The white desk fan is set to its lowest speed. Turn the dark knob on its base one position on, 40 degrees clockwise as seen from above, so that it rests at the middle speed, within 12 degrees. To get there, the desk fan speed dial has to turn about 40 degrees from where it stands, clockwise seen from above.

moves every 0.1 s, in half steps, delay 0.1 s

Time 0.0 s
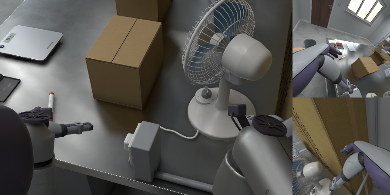C547 R559647372500556583599486509105t516488636i528615637m505616638r482616634 L453655379544553572589484457106t517512636i528385637m506384638r482384634

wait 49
Lt516492501m500512501r501508501
Lt514485502m500517501r502517503
Lt510467503m500516501r502517503
Lt501464501m500517499r502517501
Lt500465499m500516498r501517500
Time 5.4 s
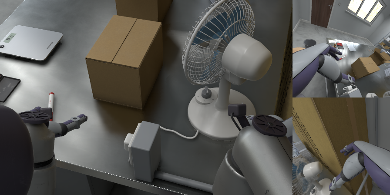C547 R559647372500556583599486509105t516488636i528615637m506616638r482616634 L453655379544553572589484457080t530489639i528385637m505401639r484400637

Lt501468495m500516497r501516499
Lt502478495m500516496r501516498
Lt501487497m500515495r501516497
Lm500515495r501516496
Lm500514494r501515495
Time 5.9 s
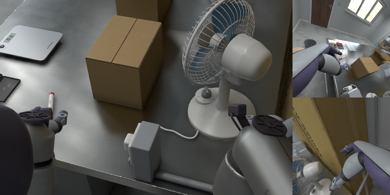C547 R559647372500556583599486509105t516488636i528615637m506616638r482616634 L453655379544553572589484457029t531451634i528385637m505427633r486426634

Lm500514493r501515494
Lm500513492r501514493
Lm500513491r501514493
Lm500512491r501513492
Lm500511490r501512491
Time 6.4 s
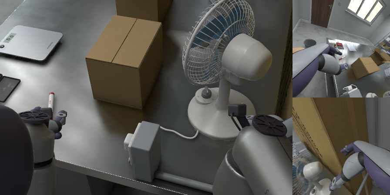C547 R559647372500556583599486509105t516488636i528615637m505616638r482616634 L453655379544553572589484457017t531450635i528385637m506448622r488449624

L500500502m500510489r501512490
L508508513500506500500m500510489r501511490
L516518528498512502500m500509489r501510489
L526526541499518504500m500508488r501509489
L534532552499522504500m500507488r501509488
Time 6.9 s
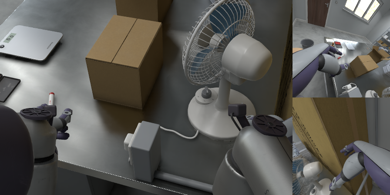C547 R559647372500556583599486509105t516488636i528615637m506616638r482616634 L455658383548554569586484452009t531450635i528385637m506464605r489467609

L543536562499528504500m500506488r500508488
L550538567499532504500m500505487r500507487
L557542571499536506500m500503489r500504490
L556540567501536506500m500501492r500502492
L558538564501536504500r500500494
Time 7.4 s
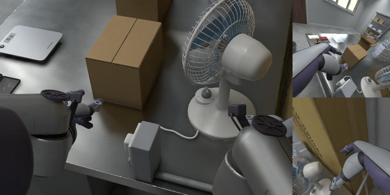C547 R559647372500556583599486509105t516488636i528615637m506616638r482616634 L469668400563558552570488430005t531450635i528385637m506472586r490478590

L562538566501536504500r500500494
L564540563503536504500r500499495
L564542561503536504500r500499495
L561544558503534506500r500499495
L561544556505534505500r500499495
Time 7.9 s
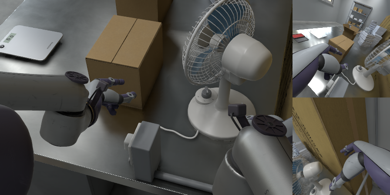C547 R559647372500556583599486509105t516488636i528615637m506616638r482616634 L487680417574560529543491410005t531450635i528385637m505472584r490477582

L563546555505536505500r500499496
L563550555505536505500t500499499
L560552552505534505500t500498499
L560554550505534505500t500498499
L556554548507534507500t500498499
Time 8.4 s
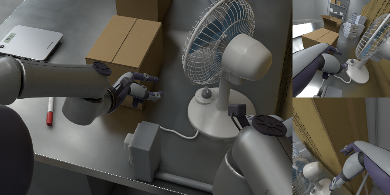C547 R559647372500556583599486509105t516488636i528615637m505616638r482616634 L503694430576564506511496401004t531449634i528385637m506472584r489476577

L556556550507534509500t500500499
L556556548509532509500
L553554547510532511500
L543542542512528510500
L533530534511522508500
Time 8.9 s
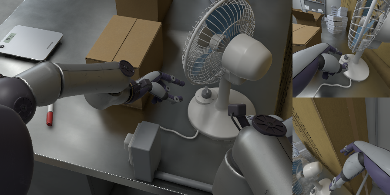C547 R559647372500556583599486509105t516488636i528615637m505616638r482616634 L517710442569572488480503402003t531448633i528385637m505472584r489476577

L522516527509516505500
L513504520507512503500
L506498511504506501500
hold
L500500500
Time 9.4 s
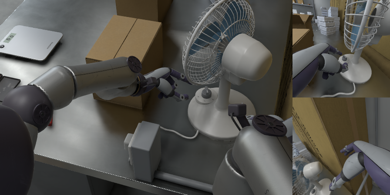C547 R559647372500556583599486509105t516488636i528615637m505616638r482616634 L521713447564575484468508406003t531448633i528385637m505472584r489476577

hold
hold
hold
hold
hold
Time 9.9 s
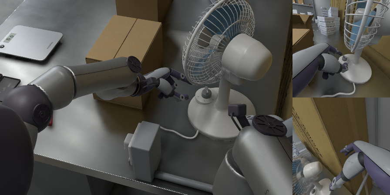C547 R559647372500556583599486509105t516488636i528615637m505616638r482616634 L521713447564575485468508406003t531448633i528385637m506472584r489476577

hold
hold
hold
hold
hold
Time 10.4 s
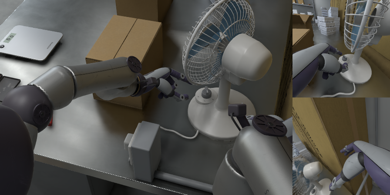C547 R559647372500556583599486509105t516488636i528615637m505616638r482616634 L521713447564575485468508406003t531448633i528385637m505472584r489476577

hold
hold
hold
hold
hold
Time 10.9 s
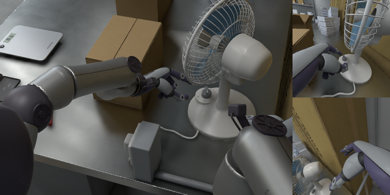C547 R559647372500556583599486509105t516488636i528615637m505616638r482616634 L521713447564575485468508406003t531448633i528385637m506472584r489476577

hold
hold
hold
hold
hold
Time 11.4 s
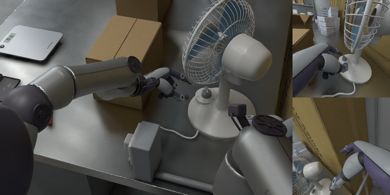C547 R559647372500556583599486509105t516488636i528615637m506616638r482616634 L521713447564575485468508406003t531448633i528385637m505472584r489476577

hold
hold
hold
hold
hold
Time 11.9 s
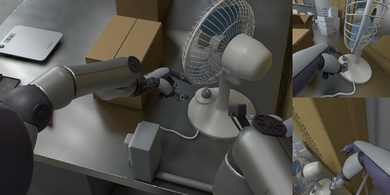C547 R559647372500556583599486509105t516488636i528615637m506616638r482616634 L521713447564575485468508406003t531448633i528385637m506472584r489476577

hold
hold
hold
hold
hold
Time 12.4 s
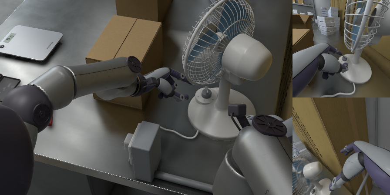C547 R559647372500556583599486509105t516488636i528615637m505616638r482616634 L521713447564575485468508406003t531448633i528385637m505472584r489476577

hold
hold
hold
hold
hold
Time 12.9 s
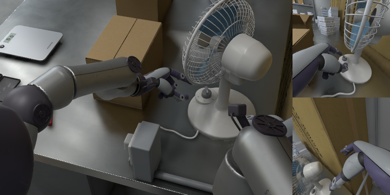C547 R559647372500556583599486509105t516488636i528615637m506616638r482616634 L521713447564575485468508406003t531448633i528385637m506472584r489476577

hold
L505512507
L512526514
L519540519
L521544521
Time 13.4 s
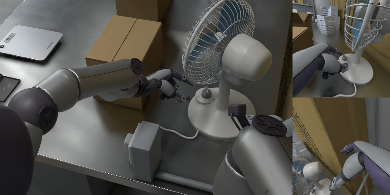C547 R559647372500556583599486509105t516488636i528615637m506616638r482616634 L522717449564575484468508406003t531448633i528385637m506472584r489476577

L525544521
L525538519
L524530515
L524518509
L525508506
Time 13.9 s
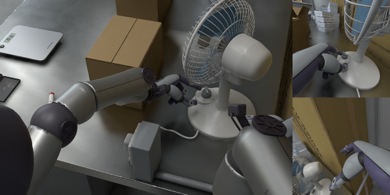C547 R559647372500556583599486509105t516488636i528615637m505616638r482616634 L529727454564575484468507406003t531448633i528385637m506472584r489476577

L525502506
L521500505
L517500504
hold
R500500500 L506500499
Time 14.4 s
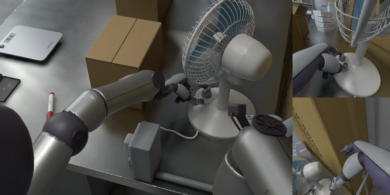C547 R559647372500556583599486509105t516488636i528615637m506616638r482616634 L534728455564575485468508405004t531448633i528385637m505472584r489476577

hold
hold
hold
hold
hold
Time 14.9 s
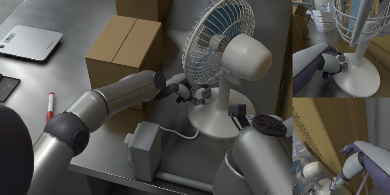C547 R559647372500556583599486509105t516488636i528615637m506616638r482616634 L534728455564575485468508405004t531448633i528385637m505472584r489476577

hold
hold
hold
hold
hold
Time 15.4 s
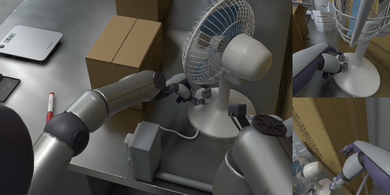C547 R559647372500556583599486509105t516488636i528615637m505616638r482616634 L534728455564575485468508405004t531448633i528385637m506472584r489476577

hold
hold
hold
hold
hold
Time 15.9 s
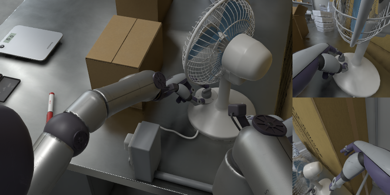C547 R559647372500556583599486509105t516488636i528615637m505616638r482616634 L534728455564575485468508405004t531448633i528385637m506472584r489476577

hold
hold
hold
hold
hold
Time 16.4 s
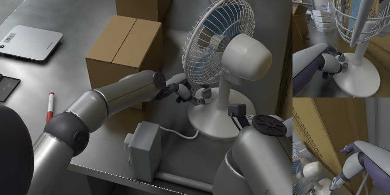C547 R559647372500556583599486509105t516488636i528615637m505616638r482616634 L534728455564575485468508405004t531448633i528385637m506472584r489476577

hold
hold
hold
hold
hold
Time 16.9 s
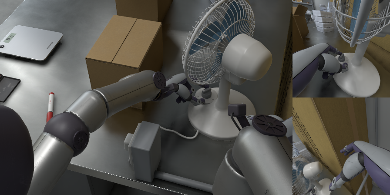C547 R559647372500556583599486509105t516488636i528615637m505616638r482616634 L534728455564575485468508405004t531448633i528385637m505472584r489476577

hold
hold
hold
hold
hold
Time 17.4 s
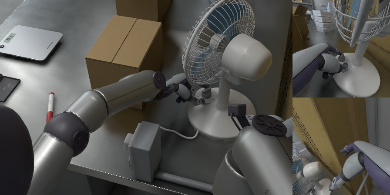C547 R559647372500556583599486509105t516488636i528615637m506616638r482616634 L534728455564575485468508405004t531448633i528385637m505472584r489476577

hold
hold
hold
hold
hold
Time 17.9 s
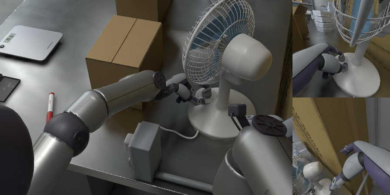C547 R559647372500556583599486509105t516488636i528615637m506616638r482616634 L534728455564575485468508405004t531448633i528385637m505472584r489476577

hold
hold
hold
hold
hold
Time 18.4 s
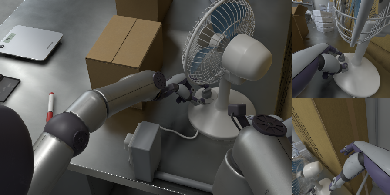C547 R559647372500556583599486509105t516488636i528615637m505616638r482616634 L534728455564575485468508405004t531448633i528385637m506472584r489476577

hold
hold
hold
hold
hold
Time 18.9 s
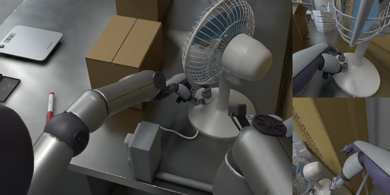C547 R559647372500556583599486509105t516488636i528615637m505616638r482616634 L534728455564575485468508405004t531448633i528385637m506472584r489476577

hold
hold
hold
hold
hold
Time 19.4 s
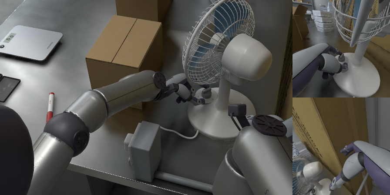C547 R559647372500556583599486509105t516488636i528615637m506616638r482616634 L534728455564575485468508405004t531448633i528385637m505472584r489476577

hold
hold
hold
hold
hold
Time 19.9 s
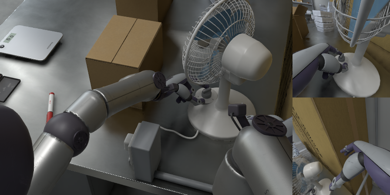C547 R559647372500556583599486509105t516488636i528615637m506616638r482616634 L534728455564575485468508405004t531448633i528385637m505472584r489476577

hold
hold
L499500508
L498498512
L484498502
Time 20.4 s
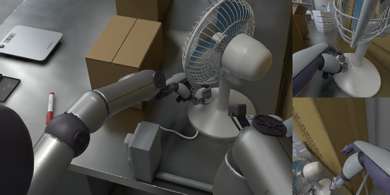C547 R559647372500556583599486509105t516488636i528615637m506616638r482616634 L534727456564575485468508406004t531448633i528385637m506472584r489476577

L474500490
L476500485
L487504484
L496502484
L500500486
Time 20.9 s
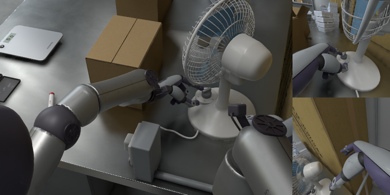C547 R559647372500556583599486509105t516488636i528615637m506616638r482616634 L530728454564575485468508405004t531448633i528385637m506472584r489476577

L503500490
hold
hold
hold
hold
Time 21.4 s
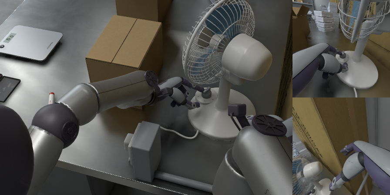C547 R559647372500556583599486509105t516488636i528615637m506616638r482616634 L530728452564575485468508405004t531448633i529384637m505472584r489476577

L500500500
hold
hold
hold
hold
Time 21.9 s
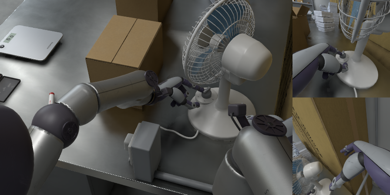C547 R559647372500556583599486509105t516488636i528615637m506616638r482616634 L530728452564575485468508405004t531448633i529384637m505472584r489476577

hold
hold
hold
hold
hold
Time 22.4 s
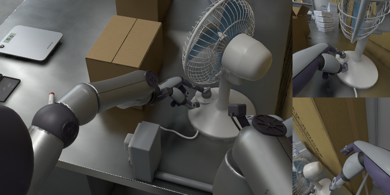C547 R559647372500556583599486509105t516488636i528615637m505616638r482616634 L530728452564575485468508405004t531448633i529384637m505472584r489476577

hold
hold
hold
hold
hold
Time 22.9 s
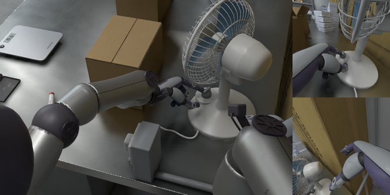C547 R559647372500556583599486509105t516488636i528615637m506616638r482616634 L530728452564575485468508405004t531448633i529384637m506472584r489476577

hold
hold
hold
hold
hold
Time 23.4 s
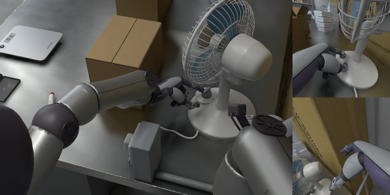C547 R559647372500556583599486509105t516488636i528615637m505616638r482616634 L530728452564575485468508405004t531448633i529384637m506472584r489476577

hold
hold
hold
hold
hold
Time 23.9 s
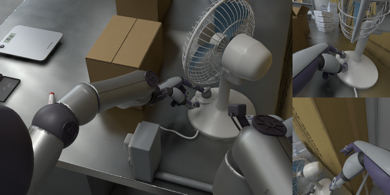C547 R559647372500556583599486509105t516488636i528615637m505616638r482616634 L530728452564575485468508405004t531448633i529384637m505472584r489476577

hold
hold
hold
hold
hold
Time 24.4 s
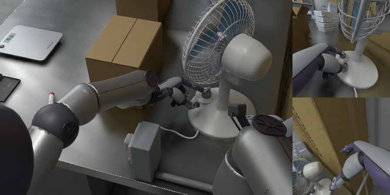C547 R559647372500556583599486509105t516488636i528615637m505616638r482616634 L530728452564575485468508405004t531448633i529384637m506472584r489476577

hold
hold
hold
hold
hold
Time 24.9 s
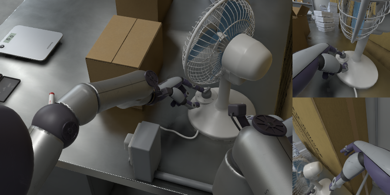C547 R559647372500556583599486509105t516488636i528615637m506616638r482616634 L530728452564575485468508405004t531448633i529384637m506472584r489476577

L494492503
L486484504
L480468501
L475456494
L469446478
